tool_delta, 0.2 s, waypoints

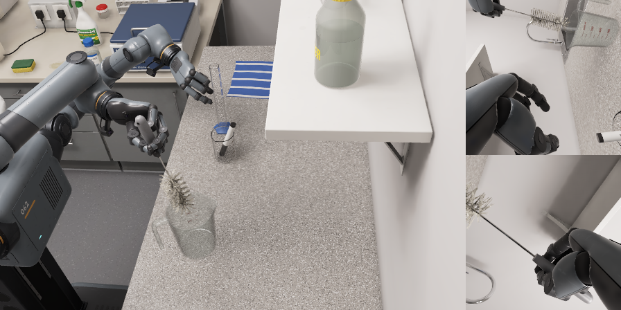R -231 646 685, 23 13 -96, 97 -7 23, 0, tips 18 50 119, 25 58 124, 6 52 121, -14 43 56. L -148 812 1073, 74 66 -10, -11 26 96, 23, tips 17 -20 124, 26 -73 125, 6 -44 75, -13 -41 66. Camera 1059, -7 70 71, 100 10 0

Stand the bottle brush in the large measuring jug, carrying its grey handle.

R521504499500503501500t504519490i499484494m500494496r500500500 L500501500t500500500i501500500m500500499r500500500
